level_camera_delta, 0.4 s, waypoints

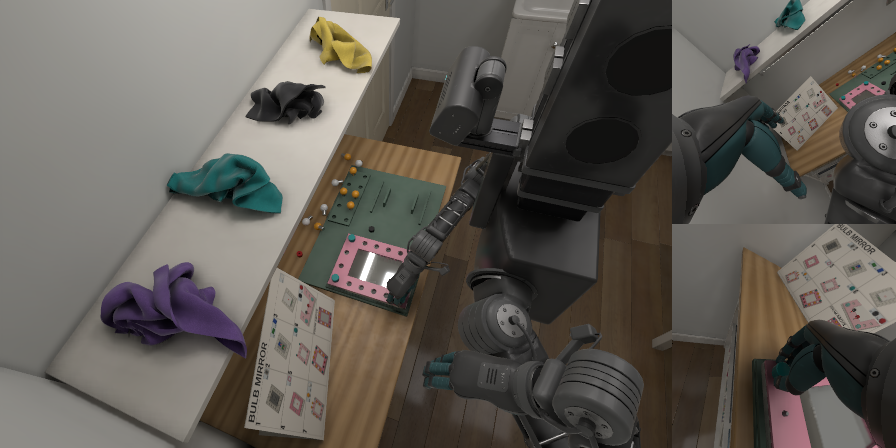R 81 1194 470, 1 100 -1, -78 0 -62, 17, tips 14 31 124, 24 63 125, 6 63 124, -10 42 56. L 140 675 121, 0 100 0, 93 0 -36, 96, tips 15 12 123, 21 -106 124, 4 -106 125, -13 -107 122. Base. Camera 1250, -9 84 54, 99 11 0

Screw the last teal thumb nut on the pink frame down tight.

R501500499501605499485t503513497i498492498m500495498r500500500 L500500500
